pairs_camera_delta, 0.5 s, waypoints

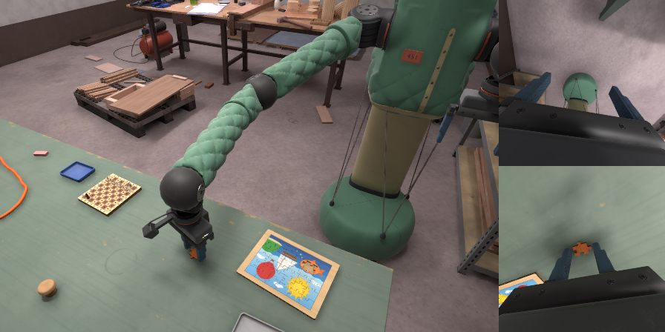R -135 207 725, 0 77 63, -73 -43 53, 41. L 525 -55 702, 0 77 63, -89 -28 35, 110. Camera 637, 0 -77 -63

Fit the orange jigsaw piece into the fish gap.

R: position x=+0 y=+4 z=+3 rotation rx=+0.0 ry=-0.1 rz=-0.1 | L: position x=+0 y=+0 z=+0 rotation rx=+0.0 ry=+0.0 rz=+0.1
